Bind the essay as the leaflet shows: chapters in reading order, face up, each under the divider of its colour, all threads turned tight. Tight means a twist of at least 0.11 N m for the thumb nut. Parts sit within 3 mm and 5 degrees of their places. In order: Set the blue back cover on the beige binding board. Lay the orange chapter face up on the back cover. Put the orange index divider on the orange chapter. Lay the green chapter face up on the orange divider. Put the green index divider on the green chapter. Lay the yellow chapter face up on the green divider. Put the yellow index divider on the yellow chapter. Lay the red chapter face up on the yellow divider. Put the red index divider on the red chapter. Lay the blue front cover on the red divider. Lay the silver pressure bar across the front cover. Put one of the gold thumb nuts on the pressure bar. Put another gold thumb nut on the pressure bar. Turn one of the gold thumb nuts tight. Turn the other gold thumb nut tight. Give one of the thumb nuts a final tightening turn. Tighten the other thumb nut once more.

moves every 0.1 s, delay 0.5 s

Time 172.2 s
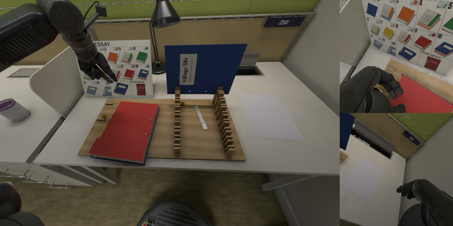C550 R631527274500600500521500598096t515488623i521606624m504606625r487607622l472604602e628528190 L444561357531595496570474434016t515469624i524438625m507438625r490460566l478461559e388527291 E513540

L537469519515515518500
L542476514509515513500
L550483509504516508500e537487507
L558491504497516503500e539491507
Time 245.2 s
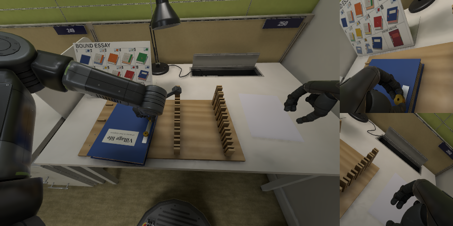C550 R588570308500600500504500600030t515525624i524569625m507569626r490540566l479539559e632555229 L472607335500600499544499410013t517468624i524439625m506440624r490460558l479460552e408526306 E513540

L499500500500540499500t499487496i499507498m500504498r500498499
L499499500501536499500m500504499
L500499500501531499500
L500499500500529499500t499489497i499506498e496508499
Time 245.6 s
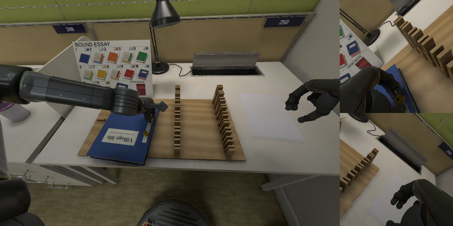C550 R588569308500600500504500600030t515525624i524569625m507569626r490540566l479539559e633555229 L472607335500600499469499405014t516468624i524438625m506439624r490459557l478459551e390532295 E513540

L500499500500529500500e496522501
L500500500500532500500t499489497i499505499m500503499e496530504
L500499500500535499500t499490497m500502499e500533507
L499499500500538499500i499504499e508532512
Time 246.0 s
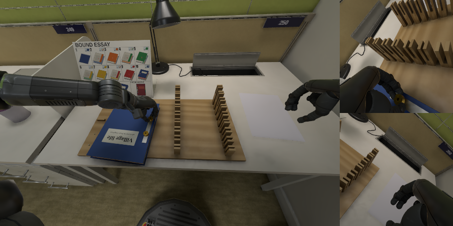C550 R588570308500600500504500600030t515525624i524569625m507569626r490540566l479539559e633555229 L472607335499600499420499440013t516467624i524439625m506439624r490457556l478458551e386530290 E513540

L499500500500544499500t498492498
L500500500500550500500
L500500499500552500500t498494498
L500499499500553500500e539505528
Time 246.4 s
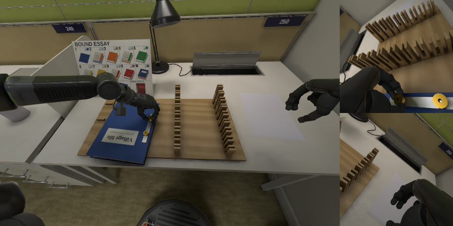C550 R588569308500600500504500600030t515525624i524569625m507569626r490540566l479539559e633555228 L472607335499600499402499483013t516468624i524439625m506439624r490457556l478458551e385541292 E513540

L500499499500554500500m501502500
L500499499500550500500t499492498e542498523
L500499499500538501500t500491497m500503499
L500499499500526501500t500494498i499503499m500502499e523495510
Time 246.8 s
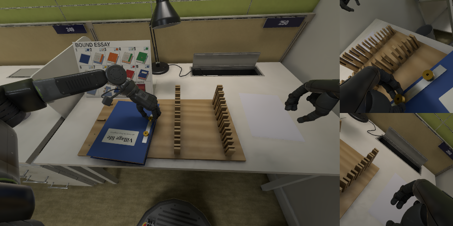C550 R588570308500600500504500600030t515525624i524569625m507569626r490540566l479539559e633555228 L472607335500600500413500550014t516467624i524439625m506439624r490457556l478458551e395549301 E513540

Lt500499500i500501500m500501500
L499499499500499501500t500501500i500499500m500499500
L499499499500487501500i500498500m500498500
L499500499500475500500t500502500i500498500m500497500
